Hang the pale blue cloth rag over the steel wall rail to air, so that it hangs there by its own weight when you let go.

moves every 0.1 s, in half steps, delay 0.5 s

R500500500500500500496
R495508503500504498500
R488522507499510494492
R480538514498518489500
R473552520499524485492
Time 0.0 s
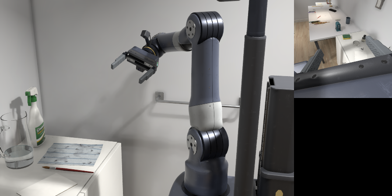C518 R474585571445531423417468546110e537541542

R468560523500528484500
R466564523500530484493
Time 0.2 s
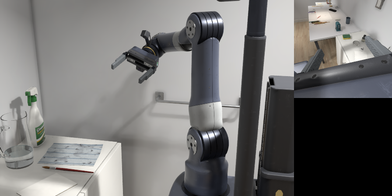C518 R473586571444532423417469547106e537541542

R465564525500532482500
R465564525500532482493
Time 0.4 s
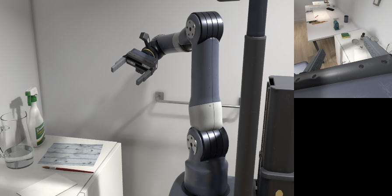C518 R471590573441533427420472552100e536541542

R467564525500530484500
R467564525500530484492
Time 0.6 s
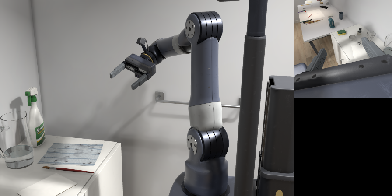C518 R468597575436537433424477561092e536541543

R467566525500532482500
R470564524500532482493
